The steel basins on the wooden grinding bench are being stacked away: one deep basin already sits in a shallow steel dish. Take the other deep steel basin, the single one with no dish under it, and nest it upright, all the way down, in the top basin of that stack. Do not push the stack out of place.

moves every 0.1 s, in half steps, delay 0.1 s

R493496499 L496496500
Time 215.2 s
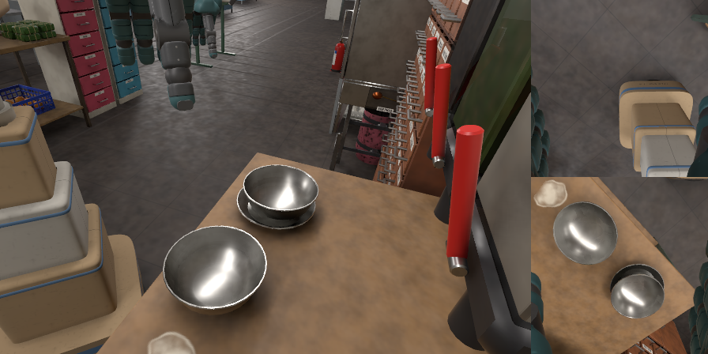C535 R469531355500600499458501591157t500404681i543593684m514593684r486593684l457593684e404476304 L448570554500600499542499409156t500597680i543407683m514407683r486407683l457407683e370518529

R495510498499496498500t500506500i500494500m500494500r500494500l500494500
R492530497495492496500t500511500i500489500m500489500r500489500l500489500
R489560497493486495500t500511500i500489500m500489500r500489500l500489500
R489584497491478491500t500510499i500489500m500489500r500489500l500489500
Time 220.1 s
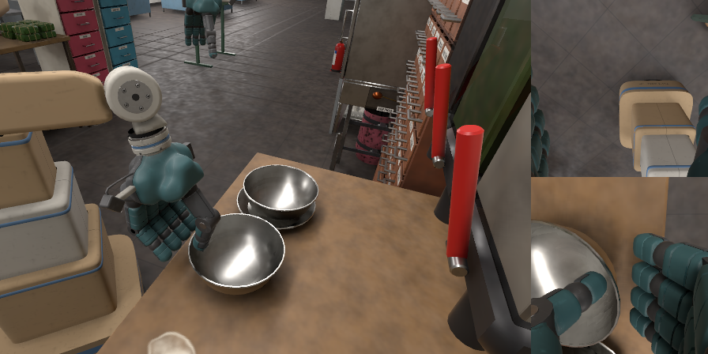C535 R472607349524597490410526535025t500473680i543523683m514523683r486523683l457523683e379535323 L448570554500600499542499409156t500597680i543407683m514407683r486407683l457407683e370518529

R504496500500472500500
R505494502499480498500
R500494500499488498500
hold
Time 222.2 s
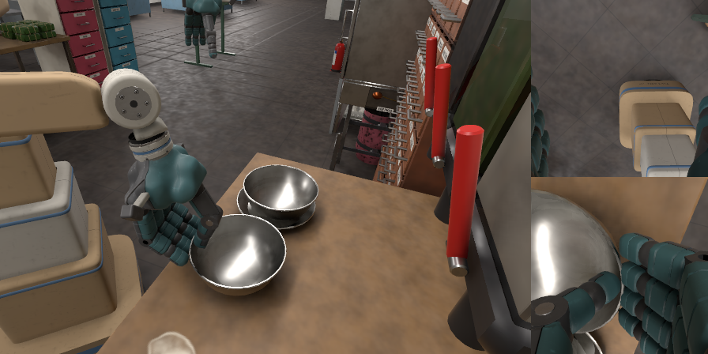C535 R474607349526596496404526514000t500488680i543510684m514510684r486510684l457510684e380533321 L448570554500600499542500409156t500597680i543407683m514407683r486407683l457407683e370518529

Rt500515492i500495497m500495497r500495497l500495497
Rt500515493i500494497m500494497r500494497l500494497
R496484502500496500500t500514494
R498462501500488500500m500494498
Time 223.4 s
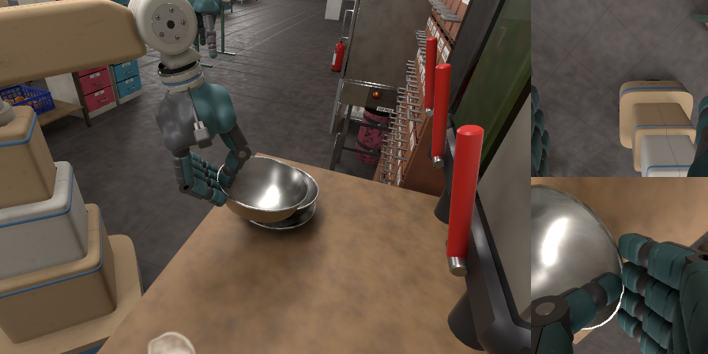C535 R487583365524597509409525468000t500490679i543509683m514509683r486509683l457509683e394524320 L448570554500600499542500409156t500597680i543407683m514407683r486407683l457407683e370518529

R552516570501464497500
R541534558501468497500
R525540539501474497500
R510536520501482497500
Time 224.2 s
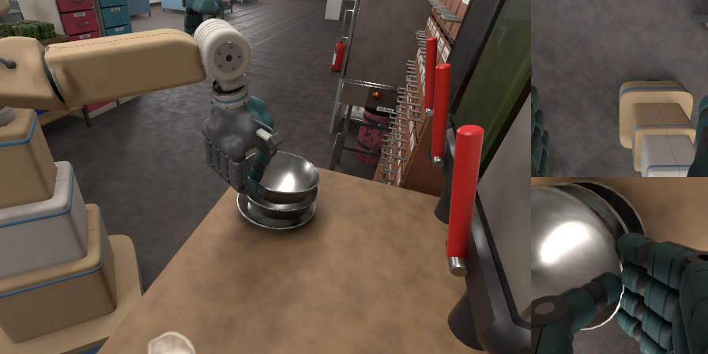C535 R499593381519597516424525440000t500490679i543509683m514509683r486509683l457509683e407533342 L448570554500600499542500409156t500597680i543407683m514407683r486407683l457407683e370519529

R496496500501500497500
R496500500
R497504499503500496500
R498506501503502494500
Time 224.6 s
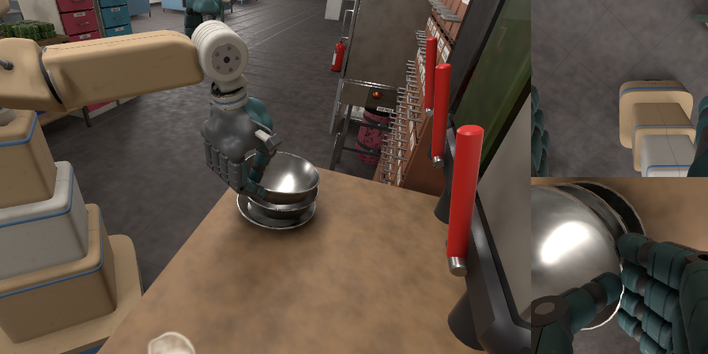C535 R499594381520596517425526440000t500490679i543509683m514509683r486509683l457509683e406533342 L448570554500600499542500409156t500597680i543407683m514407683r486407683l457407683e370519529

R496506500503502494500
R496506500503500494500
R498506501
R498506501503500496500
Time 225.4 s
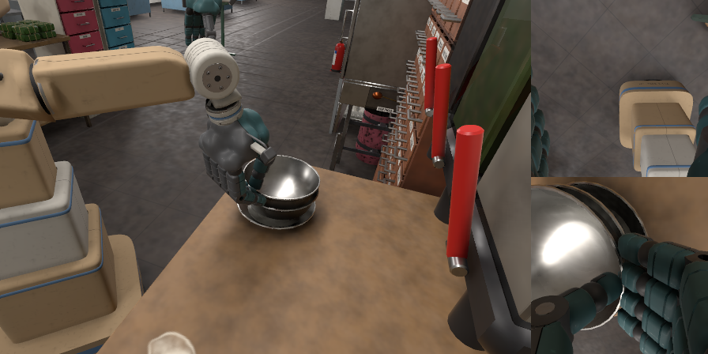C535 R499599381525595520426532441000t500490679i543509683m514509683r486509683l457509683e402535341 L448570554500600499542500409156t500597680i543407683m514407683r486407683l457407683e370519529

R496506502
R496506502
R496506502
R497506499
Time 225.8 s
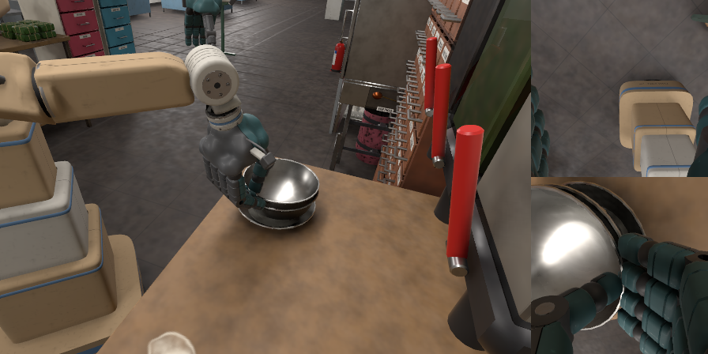C535 R499602381525595520426532441000t500490679i543509683m514509683r486509683l457509683e402536342 L448570554500600499542500409156t500597680i543407683m514407683r486407683l457407683e370519529

R498506501
R498506501t500519491m500491496r500491496
R496494502
hold
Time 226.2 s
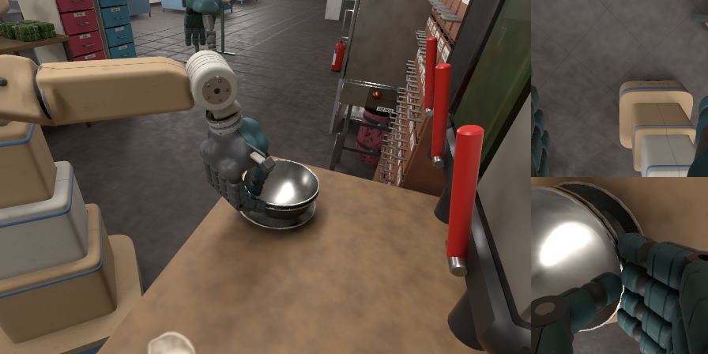C535 R499603381525595520426532441000t500490679i543509683m514509683r486509683l457509683e402537343 L448570554500600499542500409156t500597680i543407683m514407683r486407683l457407683e370518529

hold
R497496499
hold
hold
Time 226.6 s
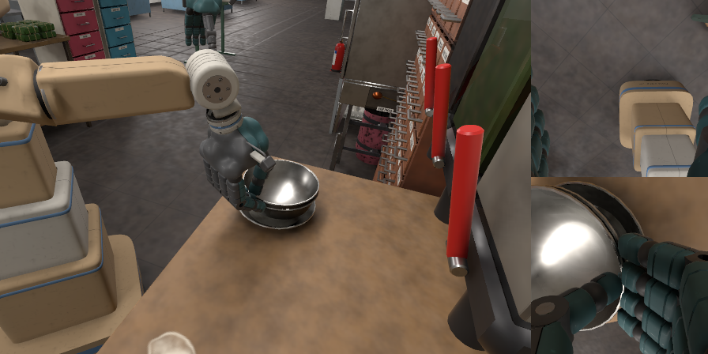C535 R499603381525595519426532441000t500490679i543509683m514509683r486509683l457509683e402537343 L448570554500600499542500409156t500597680i543407683m514407683r486407683l457407683e370518529

Rt500517492m500492497l500493497
R497496499500500500500t500508497i500497499m500496499r500496499l500497499
Rt500499500i500501500m500501500r500501500l500501500
Rt500499500
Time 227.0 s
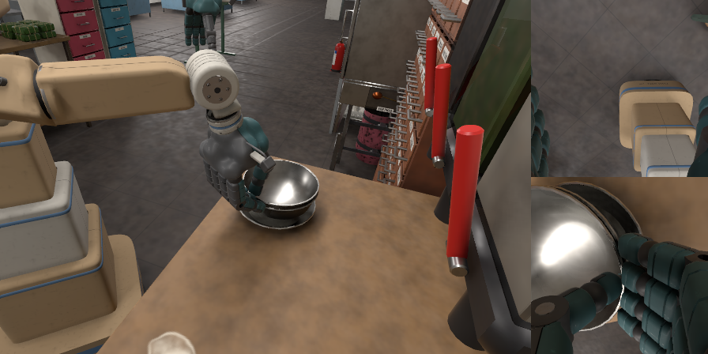C535 R499603381525595519426531441000t500489680i543509683m514510683r486509683l457509683e402536343 L448570554500600499542500409156t500597680i543407683m514407683r486407683l457407683e370519529

R496496500t500498500i500502500m500502500r500502500l500502500
Ri500502500m500502500r500502500l500502500
Rt500497499i500504500m500504500r500504500l500504500
Rt500489499i500510500m500510500r500510500l500510500
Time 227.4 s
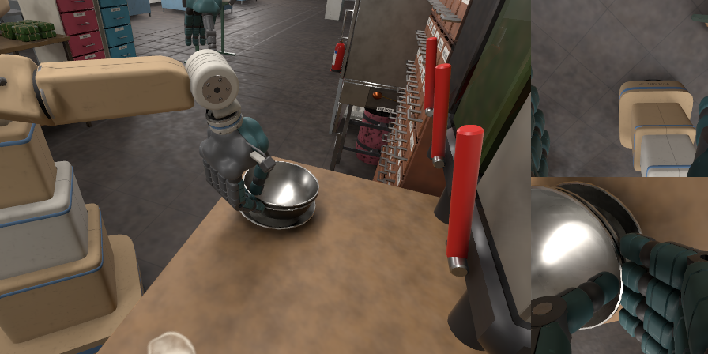C535 R499603381525595520426532441000t500486680i543512683m514512683r486512683l457512683e402536343 L448570554500600499542500409156t500597680i543407683m514407683r486407683l457407683e370519529

Rt500481499i500515500m500516500r500515500l500515500
Rt500479500i500516500m500516500r500516500l500516500
Rt500479500i500517500m500517500r500517500l500517500
Rt500479500i500519500m500519500r500519500l500519500
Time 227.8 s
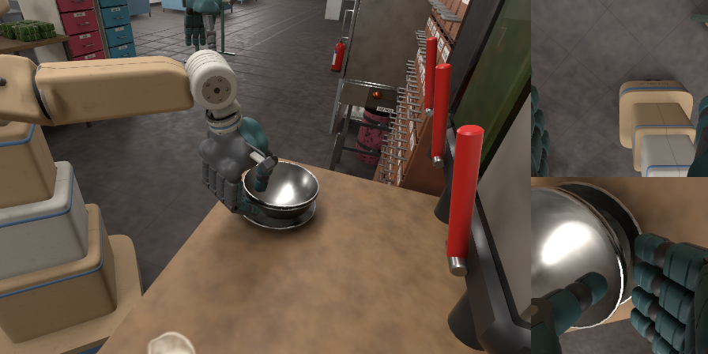C535 R499603381525595520426532441035t500468680i543529683m514529683r486529683l457529683e402536343 L448570554500600499542500409156t500597680i543407683m514407683r486407683l457407683e370519529

Rt500482500i500517500m500517500r500517500l500517500
Ri500512500m500512500r500512500l500512500
hold
hold
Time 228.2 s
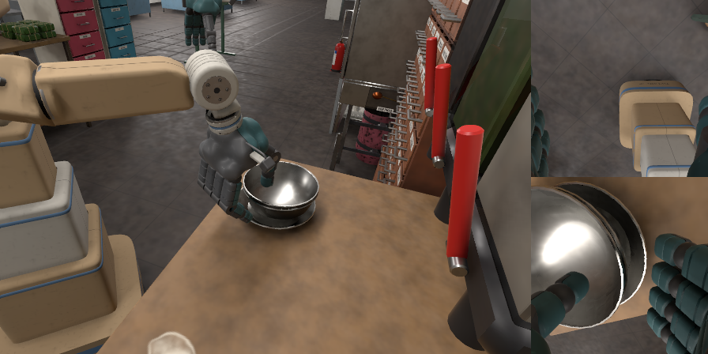C535 R499603381525595520426532441065t500454680i543544683m514544683r486544683l457544683e402536343 L448570554500600499542500409156t500597680i543407683m514407683r486407683l457407683e370519529

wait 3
R496496500
hold
R495486498
R492472497
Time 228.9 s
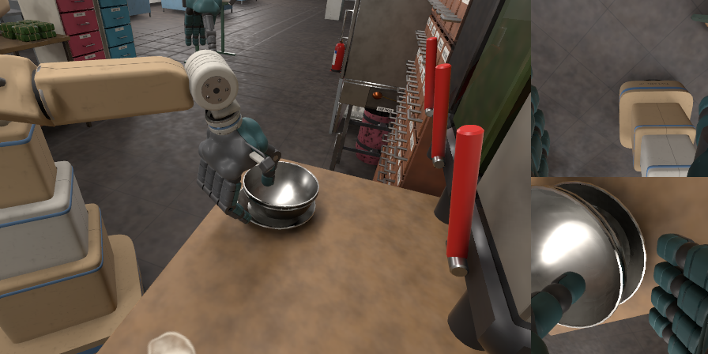C535 R499603381525595520426532441069t500451680i543546683m514546683r486546683l457546683e402537343 L448570554500600499542500409156t500597680i543407683m514407683r486407683l457407683e370519529

R487454493
R484438490
R482422487
R478412484
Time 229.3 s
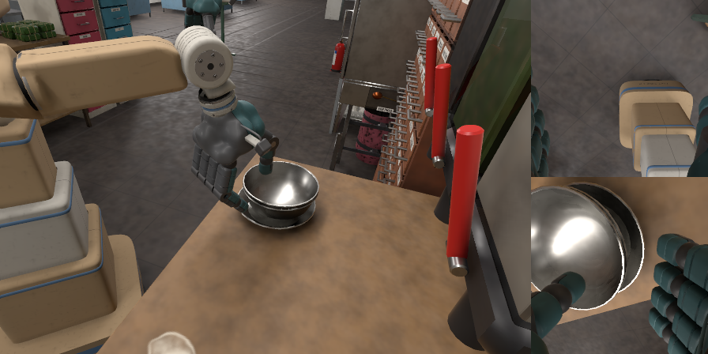C535 R496592379525595519426532441069t500451680i543546683m514546683r486546683l457546683e401534337 L448570554500600499542499409156t500597680i543407683m514407683r486407683l457407683e370518529

R478410484
R479416486
R481434490
R486452491
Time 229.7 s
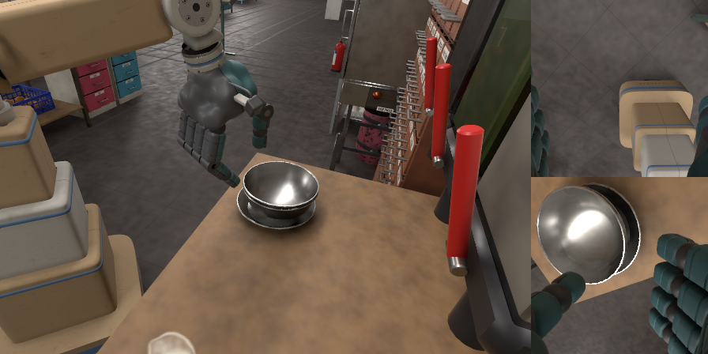C535 R492573376526595519426532441069t500451680i543546683m514546683r486546683l457546683e401523324 L448570554500600499542499409156t500597680i543407683m514407683r486407683l457407683e370518529

R493472495
hold
hold
R496496502
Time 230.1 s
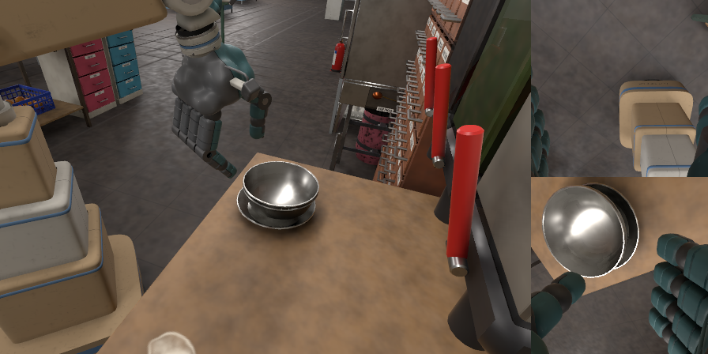C535 R491570375525595519426532441069t500451680i543546683m514546683r486546683l457546683e402520322 L448570554500600499542500409156t500597680i543407683m514407683r486407683l457407683e370518529

hold
hold
hold
hold
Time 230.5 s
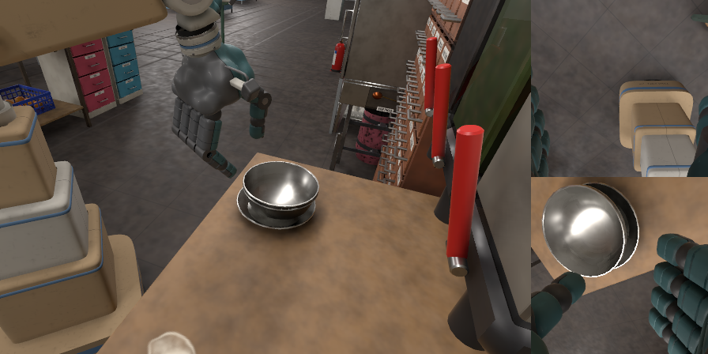C535 R491570375525595519426532441069t500451680i543546683m514546683r486546683l457546683e402520322 L448570554500600499542500409156t500597680i543407683m514407683r486407683l457407683e370518529

hold
hold
hold
hold
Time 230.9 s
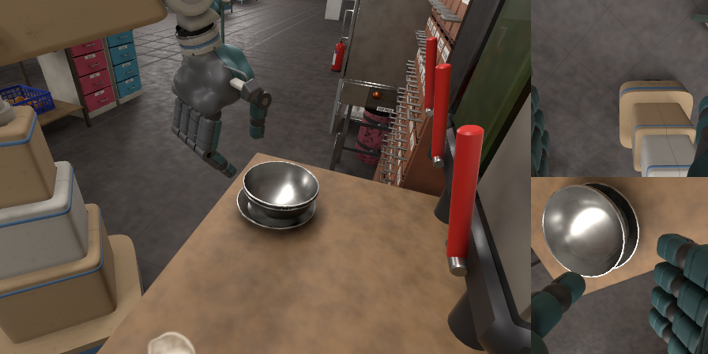C535 R491570375525595519426532441069t500451680i543546683m514546683r486546683l457546683e402520322 L448570554500600499542500409156t500597680i543407683m514407683r486407683l457407683e370518529

done
